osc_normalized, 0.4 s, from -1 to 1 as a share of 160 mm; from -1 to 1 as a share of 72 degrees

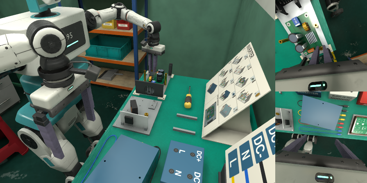R 356 -277 208, 0 0 -100, 0 -100 0, 128. L 344 430 38, -1 0 -100, -98 21 1, 16. Base. Camera 647 -531 579, -32 76 -57, 93 37 -3

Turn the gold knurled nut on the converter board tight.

[0.000, 0.000, 0.000, 0.000, 0.000, 0.000, -1.00, 0.002, -0.001, -0.001, 0.002, -0.003, 0.472, 0.52, 0.000, 0.000, 0.000]
